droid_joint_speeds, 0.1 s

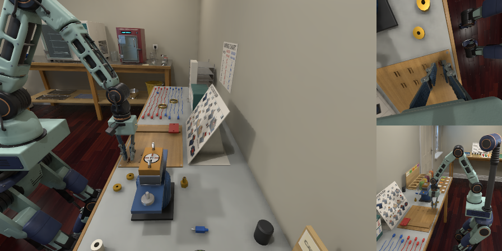R joints -13 24 -11 126 10 30 85, 413 22 33, 0 0 -100, -100 1 0, 19. Torso joints 336. Base. Camera 631 -600 514, 6 88 -47, 100 -5 3

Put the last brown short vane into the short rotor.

[0.00, 0.00, 0.00, 0.00, 0.00, 0.00, 0.00, 0.99, 0.000, 0.000, 0.000, 0.00]
